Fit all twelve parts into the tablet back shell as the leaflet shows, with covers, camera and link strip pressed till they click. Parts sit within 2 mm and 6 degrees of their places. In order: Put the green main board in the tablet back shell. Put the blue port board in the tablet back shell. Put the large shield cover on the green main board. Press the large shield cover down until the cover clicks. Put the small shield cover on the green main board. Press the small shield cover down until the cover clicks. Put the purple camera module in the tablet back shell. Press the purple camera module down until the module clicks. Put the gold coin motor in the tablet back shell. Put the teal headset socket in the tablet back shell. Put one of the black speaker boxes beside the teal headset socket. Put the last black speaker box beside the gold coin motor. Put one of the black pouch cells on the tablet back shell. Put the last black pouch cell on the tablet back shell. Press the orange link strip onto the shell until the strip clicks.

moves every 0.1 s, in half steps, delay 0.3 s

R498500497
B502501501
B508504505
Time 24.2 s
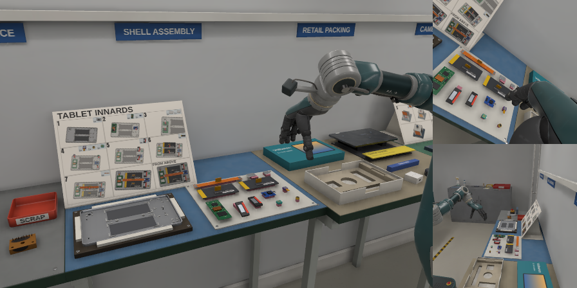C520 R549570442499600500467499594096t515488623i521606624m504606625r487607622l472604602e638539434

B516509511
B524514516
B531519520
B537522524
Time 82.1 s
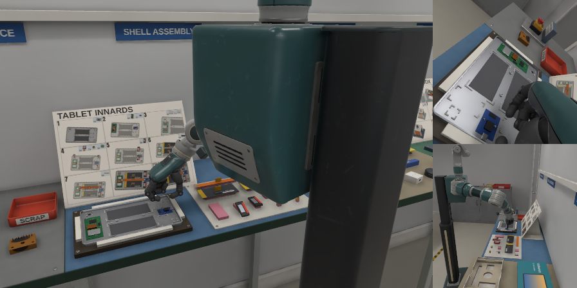C520 R465619464499600501408500461016t517525607i517568608m506543574r490541566l479539560e555527485

R584500561
R587500561
R585498562
R585498562e549494482
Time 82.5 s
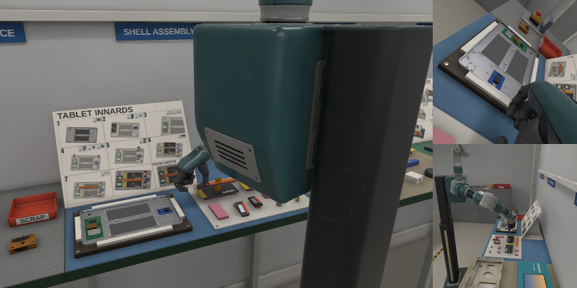C520 R484619478499600501408499461016t517525607i517568608m506543574r490541566l479539560e574529483

R585500562
R584500563
R585500562501498497500
R585498562
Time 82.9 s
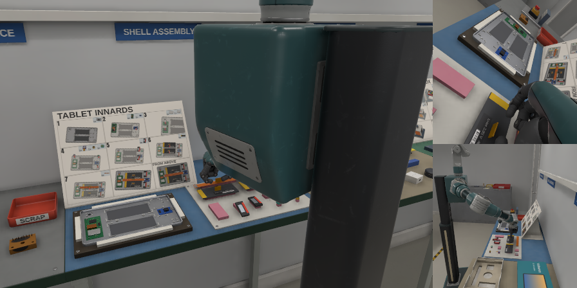C520 R503619492499600500408499461016t517525607i517568608m506543574r490541566l479539560e589529478

R585498562
R584500561e507500496
R581500558
R573498553
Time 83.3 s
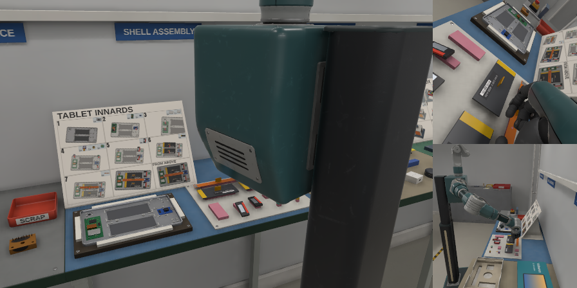C520 R521619506499600501408500460016t517525607i517568608m506543574r490541566l479539560e596529474

R561504544
R546508534
R526514518
R509516504
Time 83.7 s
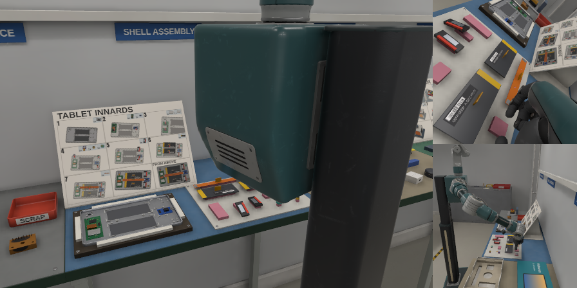C520 R539619519499600501408500460016t517525607i517568608m506543574r490541566l479539560e598530473

R501512497
hold
hold
hold
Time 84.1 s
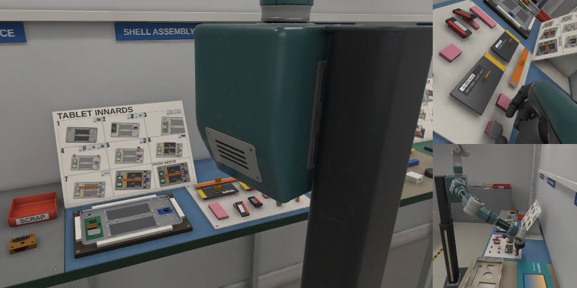C520 R545623524500600501408500460016t517525607i517568608m506543574r490541566l479539560e595532474

hold
hold
hold
R498496497
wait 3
R501502497
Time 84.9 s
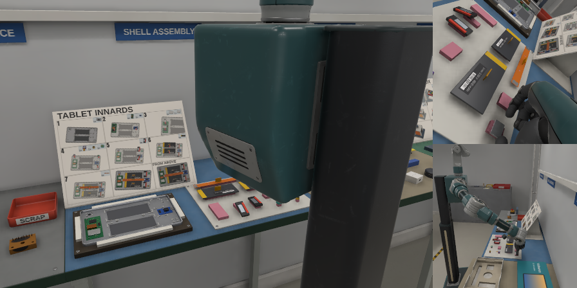C520 R545623524500600501408500460016t517525607i517568608m506543574r490541566l479539560e595533474

R498508497
R498512497498498501500
R500514496
R500514496
R499510498
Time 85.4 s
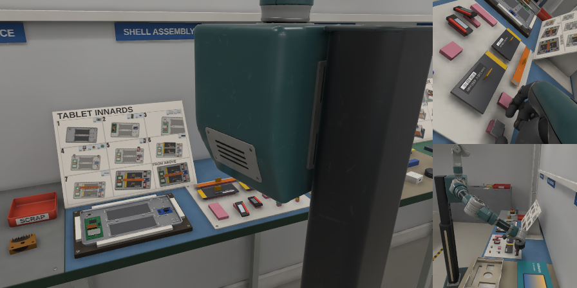C520 R545624524500600501408500460016t517525607i517568608m506543574r490541566l479539560e595533474

hold
hold
R500498496
hold
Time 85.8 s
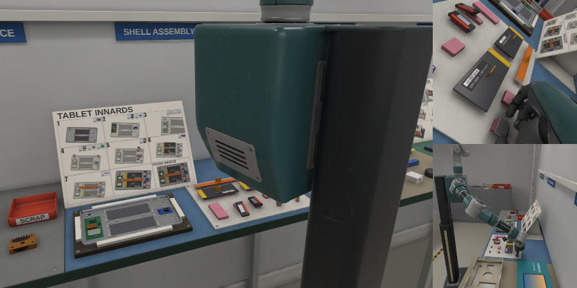C520 R545627524499600500409499459016t517525607i517568608m506543574r490541566l479539560e593535474

hold
Rt500503500i500497500
Rt500505500i500495500
Ri501495500
R500498496i501495500
Rt501502500i501495500
Rt501500500i500499500
